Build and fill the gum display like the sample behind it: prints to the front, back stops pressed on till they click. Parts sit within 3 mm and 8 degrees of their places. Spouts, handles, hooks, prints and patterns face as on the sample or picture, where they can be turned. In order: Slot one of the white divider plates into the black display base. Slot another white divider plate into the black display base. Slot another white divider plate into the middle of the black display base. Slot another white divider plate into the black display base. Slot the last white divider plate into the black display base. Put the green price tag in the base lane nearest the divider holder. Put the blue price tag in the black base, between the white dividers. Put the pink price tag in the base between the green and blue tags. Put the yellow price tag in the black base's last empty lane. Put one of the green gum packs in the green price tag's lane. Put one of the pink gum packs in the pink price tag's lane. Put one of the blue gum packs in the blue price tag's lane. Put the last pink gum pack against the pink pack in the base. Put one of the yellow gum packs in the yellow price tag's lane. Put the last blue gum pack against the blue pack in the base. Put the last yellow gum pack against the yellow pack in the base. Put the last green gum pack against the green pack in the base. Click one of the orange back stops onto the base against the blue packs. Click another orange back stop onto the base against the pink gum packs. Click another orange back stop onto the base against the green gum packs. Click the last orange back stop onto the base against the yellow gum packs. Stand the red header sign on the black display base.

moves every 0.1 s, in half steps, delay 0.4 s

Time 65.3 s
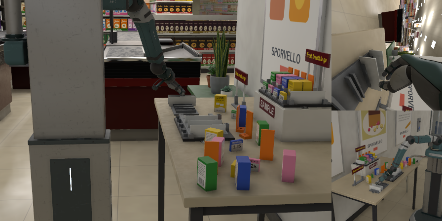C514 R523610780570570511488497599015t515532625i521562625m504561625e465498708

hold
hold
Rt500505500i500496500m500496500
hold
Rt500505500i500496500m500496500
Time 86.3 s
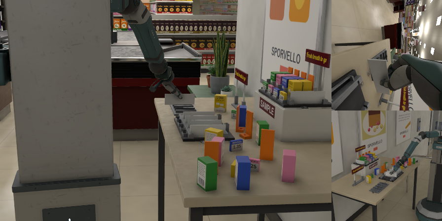C514 R517599719564574519476497597000t515538624i521553625m504553625e465496627

R569510486507512500500
R569522486507512500500
R558534488506510502500
R534538492504506501500
R515532496
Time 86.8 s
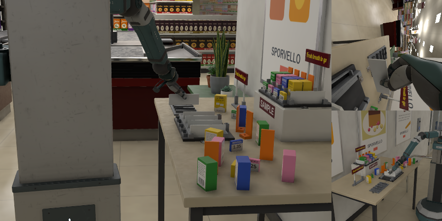C514 R525600718565574517481494598000t515538624i521553625m504553625e470500625

R504518498
R500506500500500500500
R500500500
hold
hold
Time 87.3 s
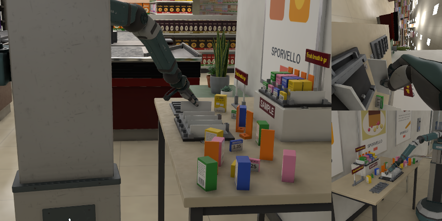C514 R536608716566574516487490599000t515538624i521553625m504553625e472512622

hold
hold
hold
hold
R501498503496500502500
R501498503491498503500
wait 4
